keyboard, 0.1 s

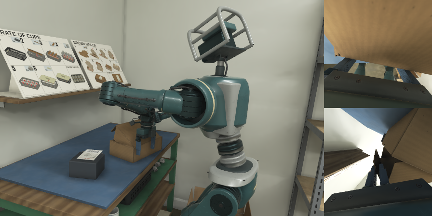R -128 373 1375, -56 0 -83, 66 61 -44, 10. L -58 454 1160, 1 100 -1, 56 0 83, 110. Base. Camera 518, 1 19 98, 100 -6 0

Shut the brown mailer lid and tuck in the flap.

R> a2 r5 w3 i4 j6 z11
